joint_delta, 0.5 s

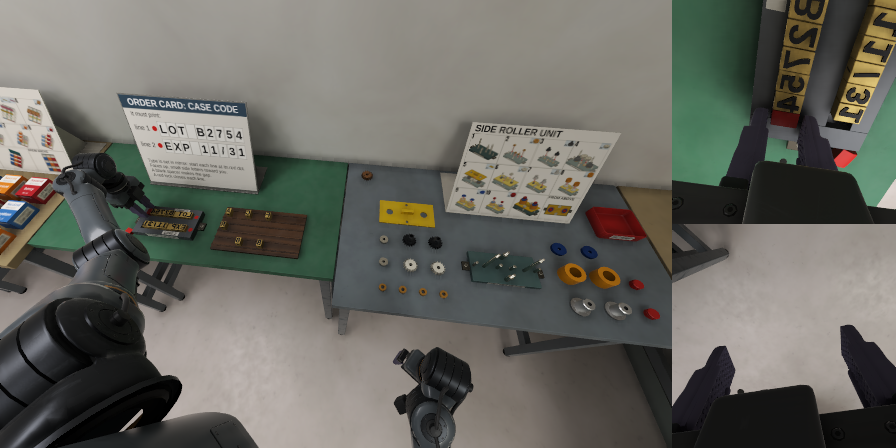R joints -1 10 -36 114 24 -109 13, 350 -100 862, 0 0 -100, 0 -100 0, 94. L joints 5 49 85 42 -43 -91 -98, 137 859 900, 1 0 -100, -82 -58 0, 29. Torso joints 488. Base. Head 42 59. Camera 211 46 1606, 39 35 -85, 67 -74 0

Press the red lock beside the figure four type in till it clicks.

L507500509514490481504471 B500500500 E499500
